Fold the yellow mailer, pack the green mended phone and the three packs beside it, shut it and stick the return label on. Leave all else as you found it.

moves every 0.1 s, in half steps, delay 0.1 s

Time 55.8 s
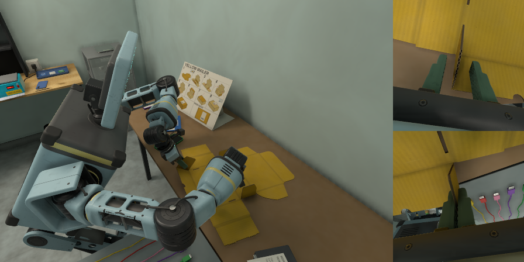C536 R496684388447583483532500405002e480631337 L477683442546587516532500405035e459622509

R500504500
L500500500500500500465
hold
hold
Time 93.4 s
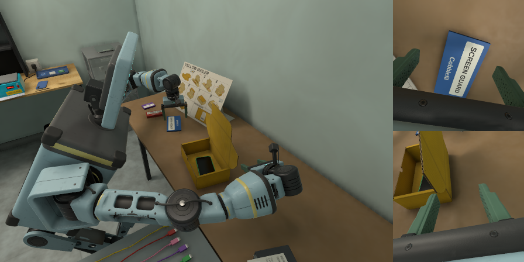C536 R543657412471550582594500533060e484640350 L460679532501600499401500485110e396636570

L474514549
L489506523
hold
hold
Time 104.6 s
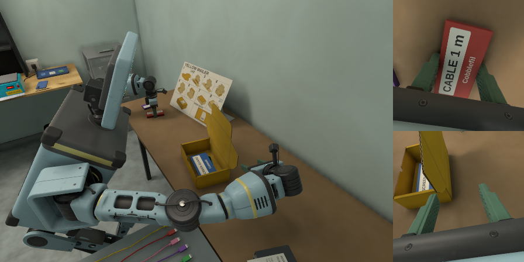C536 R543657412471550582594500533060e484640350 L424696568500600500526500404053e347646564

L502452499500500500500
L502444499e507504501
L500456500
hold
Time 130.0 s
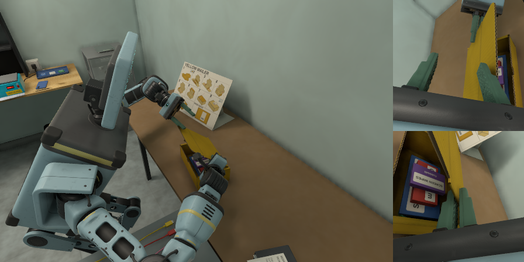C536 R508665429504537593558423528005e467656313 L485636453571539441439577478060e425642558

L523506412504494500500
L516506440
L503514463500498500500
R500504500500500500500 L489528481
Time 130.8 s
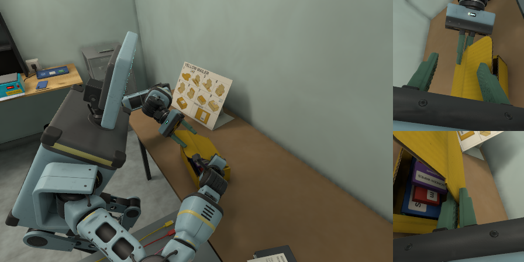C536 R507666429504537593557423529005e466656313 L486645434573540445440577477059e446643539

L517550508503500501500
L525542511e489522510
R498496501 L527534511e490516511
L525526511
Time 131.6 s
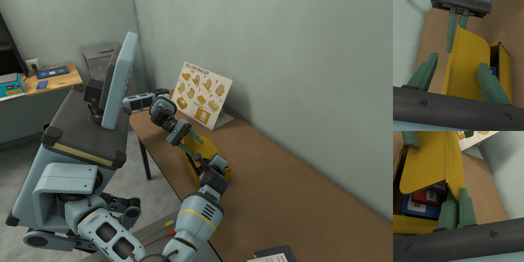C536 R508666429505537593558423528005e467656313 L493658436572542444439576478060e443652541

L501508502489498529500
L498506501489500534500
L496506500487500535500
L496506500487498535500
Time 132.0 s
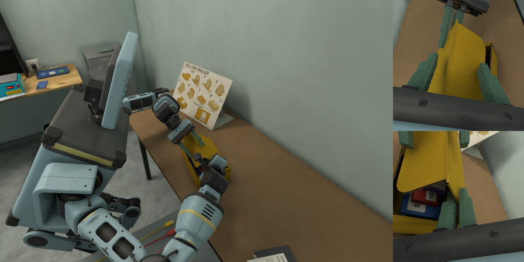C536 R508666429505537593558423528005e467656313 L493660436561552441423558472060e443651542

R495502498504500503540 L496504500490500527500
R491506495509504505540 L498500501495500513500
R493506494509506505540
R497502499505502502535 L503502501
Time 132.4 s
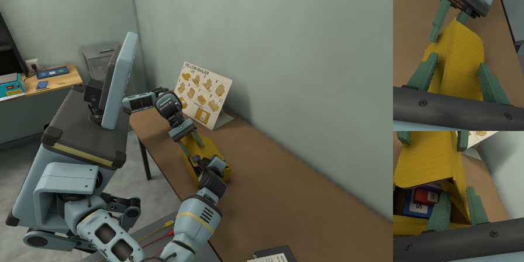C536 R507667429506534594560423524032e465657312 L491660436553558438415543469060e443651542

hold
hold
hold
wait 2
R515500466
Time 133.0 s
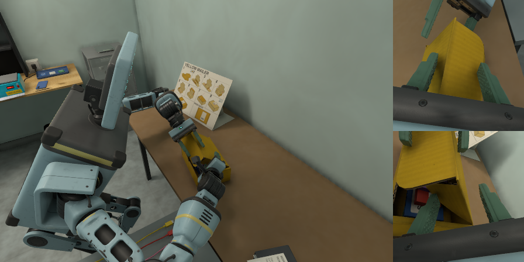C536 R507667429506532595560423522060e465658311 L492660436553558438416543469060e443651542

R535496437
R564488448497502508500e499496498
R587484479494500516500e535484537
R595490515493500519500e556484569
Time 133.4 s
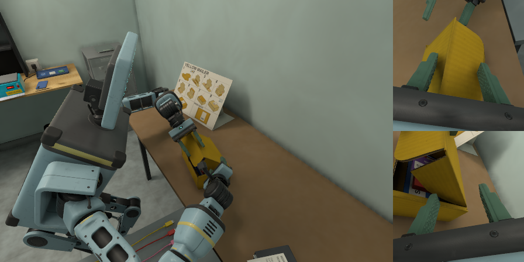C536 R514665420506533594562425522060e463658309 L492660436553558438416544469060e443651542

R590502542492500521500e564488589
R571518568491500524500e560490600
R549534585489500525500e550494602
R523544587491502524500e538500591 L501500502500500500497
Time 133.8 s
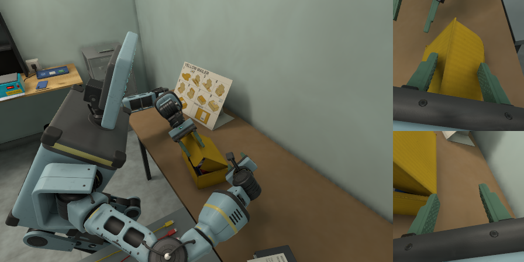C536 R532665425500538593571435526060e476656327 L492661436553558438416543469060e443651542

R501548572492502521500
R487536543494502511500
R480520518 L502502499501500497492
R486508504 L505508502505500487500
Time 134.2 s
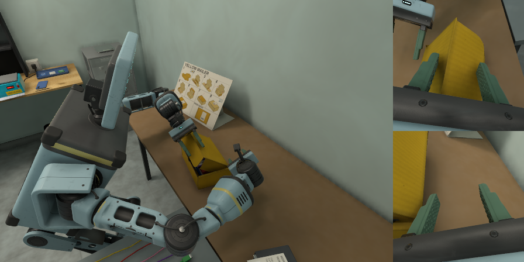C536 R535674442494543590581450530060e481657342 L492660436553558437415543469057e443651542

R496504500500500500500 L508516503509500476493e495506504
R496504502 L506520504511500473500
L503520501511500473496
L500518500510500478500
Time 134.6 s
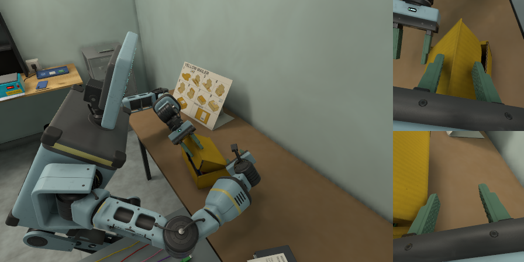C536 R533675442494543590581450529059e480657341 L492663436560553440422556472043e442652543

L498520501508500483497
L497518499
L497518499
L497516499496498511490
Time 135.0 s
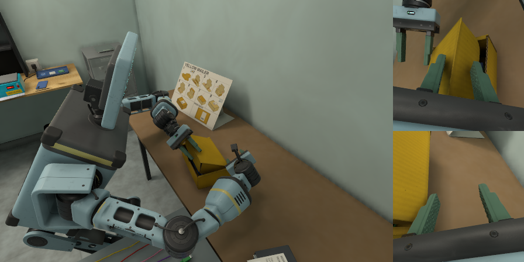C536 R533675442494543590581450529059e480657341 L491666436566548442430567475038e442656542

L495516498493498523504
L496514497489498529500
L494516496487500533523
L489516496487500535500
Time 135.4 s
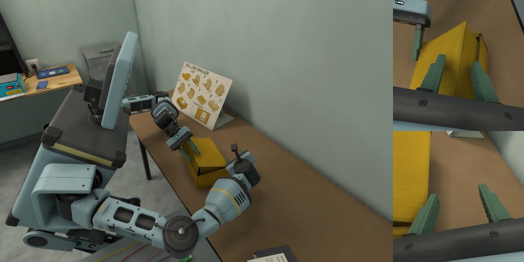C536 R533675442494543590581450529059e480657341 L490669436560554440422555471042e442657542

R498498496 L485518496487500535503
R502472475 L487520495490500531500
R504446452499502498500 L489520496493500523500
R499438441495508494500e484458441 L494520496495500513500
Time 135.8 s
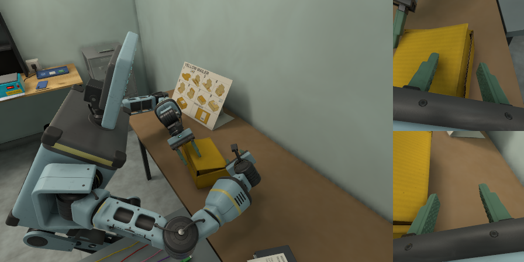C536 R533673440494544590581450530060e480656339 L487673435546561435411532467058e441658543

R494446435489518490484e477448427 L496524497498500505497
R490450421483526483500e464444413 L500520500
R488454404479530479500e449444405 L503516501
R486472390478532477500e438452405 L503512501
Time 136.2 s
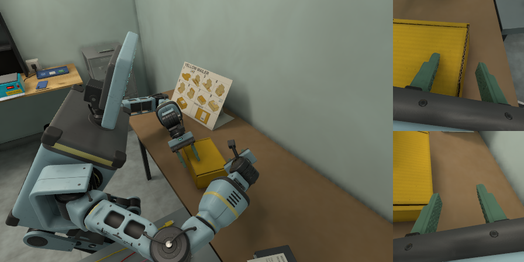C536 R532661426509550586581446523046e475646324 L487677434542562434409526467055e440660543

R486498385477532480500e429466409
R486514381477534480500e424480416
R487520378477534480500e417488422
R487522378477532480500
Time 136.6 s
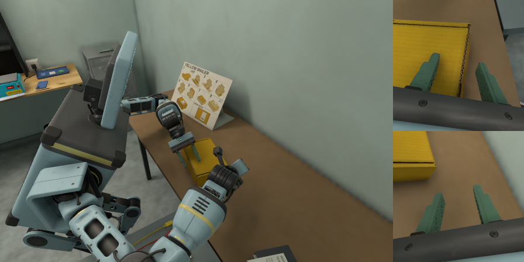C536 R529658401538559571575435513044e460638304 L487677435543561433410527467055e440661543

R488522380476532478500
R487524378476534478500 L500510500
R485524379479534479500
R488522380479534479500
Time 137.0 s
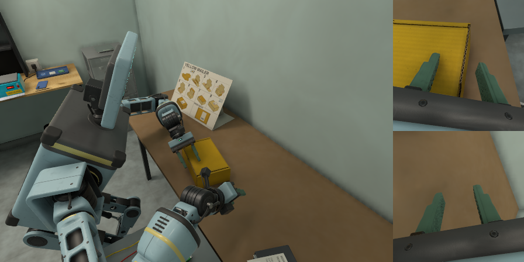C536 R526663374564561547566425507044e441639290 L487677435543561433410527467055e440661543

R488524380476534478500
R487524378476534478500
R487522378477534480500
R488522384477532480500
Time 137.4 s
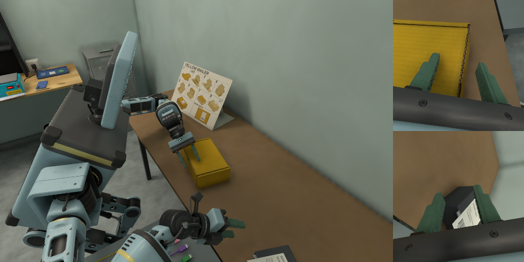C536 R522668347582554519554416505044e423641283 L487677435543561433410527467055e440661543

R489520395480530481500e445506490 Le503502496
R491514420484522485500
R497508446490514489500
R499508474496508495500
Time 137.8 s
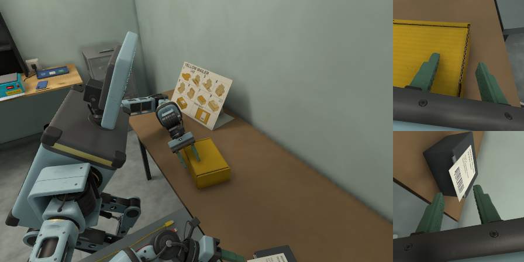C536 R520671325590543494543410507044e411642281 L487677434543561433410527467055e440661543

hold
hold
hold
hold
R517506503 L488506530e479490525
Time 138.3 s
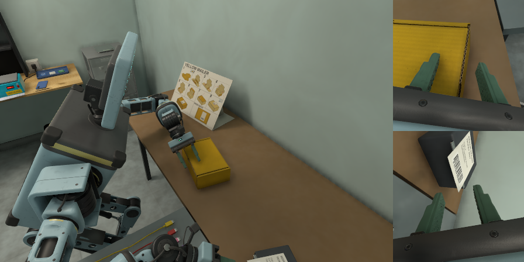C536 R519672322591541490541409507044e409641280 L487677435543561433410527467055e440661543

R533512504 L481504553e458484546
R536514507500502500500 L495504546
R536514507 L517504523
R538514506 L529504511
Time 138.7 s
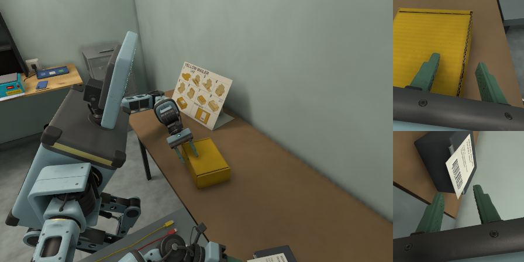C536 R524674323591541490541409507044e415642281 L484677442543561434410527467055e434658549

R538508506500500500460 L531504510
R524502504500500500460 L529504511
R507500501500500500460 L530504512
R500500500 L532504512
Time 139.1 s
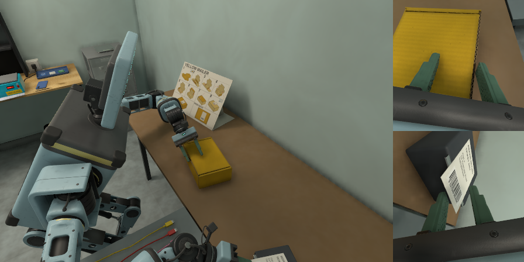C536 R532676324591541489541409507026e423642283 L490677444542562433409526467055e434658549

L532504512
L532504512
R500502500 L532506512
R503490501 L535506513
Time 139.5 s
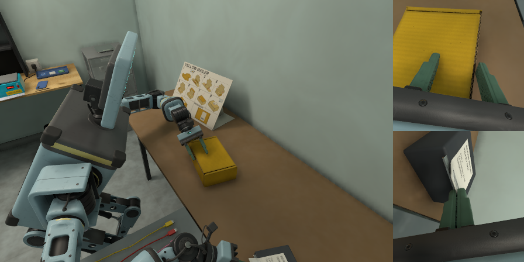C536 R532675324591540489541409507000e423642283 L496677446542562433409526467055e435658548

R504472500 L533506513
R510454502 L532506512
R514446502 L531506510
R512440503 L532506512
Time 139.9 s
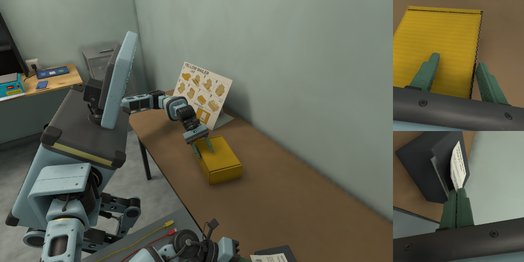C536 R533670324591541489541409507000e423642283 L503677449542561433409526467055e436658547

R503438501 L533506513
R488438499 L533506513
R479442497 L529506511
R485466496 L520506506
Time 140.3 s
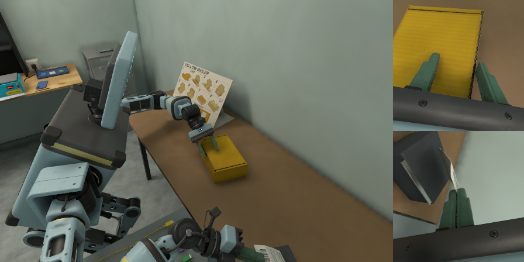C536 R533656324591541489542409507000e423640283 L509677451542561433409526467055e438658546

R495490498 L511506504
hold
hold
hold
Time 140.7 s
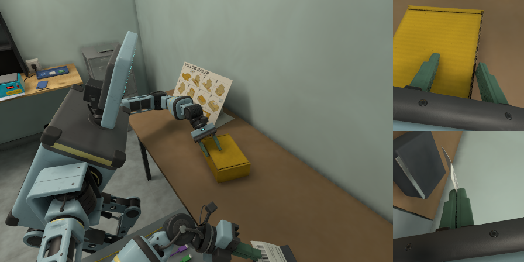C536 R531652324591541489542409507000e422640283 L511677451542561433409526467055e438658545

hold
R504502500
hold
hold
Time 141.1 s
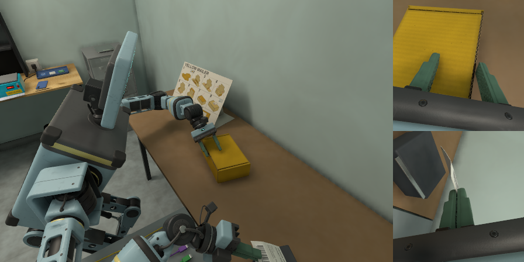C536 R531652324591541489541409507000e422640283 L511677451542561433409526467055e438658545

hold
R501500535 L498494501e502486504
R500498575499498503500 L492480502
R501496607499496503500e577490524 L490458507
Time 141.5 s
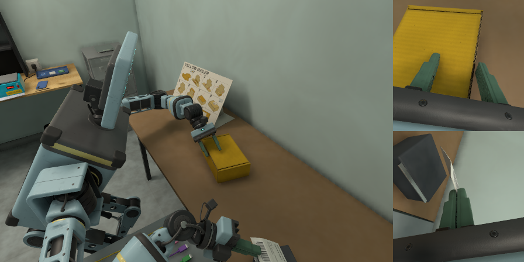C536 R531652329591541490542409507000e424640283 L511676451542562433409526467055e438657546

R501496621499496503500e592484537 L492448515500500500471
R500496628499496503500e600482548 L504462522500500504500
R499498631499496503500e603484560 L519486526501502511500
R500498632499496503500e605484575 L532494531500502515500
